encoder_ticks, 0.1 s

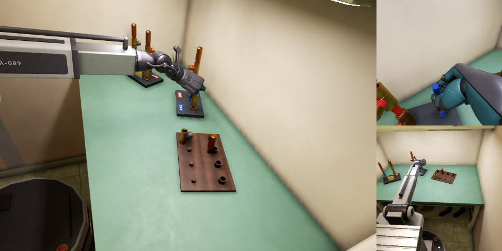R joints -1 85 150 -11 -29 74, 865 29 146, 54 47 -69, 65 -76 -1, 9, tips 17 34 122, 23 58 122, 6 58 122, -8 29 64, -17 31 56. Torso joints 634. Base. Camera 422 -683 605, 40 66 -64, 90 -41 15
2037,3011,150,1924,1712,2887,9,17,34,122,23,58,122,6,58,122,-8,29,64,-17,31,56,634,0,0,2048

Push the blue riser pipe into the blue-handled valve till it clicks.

2037,3012,150,1927,1713,2887,0,18,45,119,23,55,121,5,54,120,-8,29,63,-16,31,57,634,0,0,2048
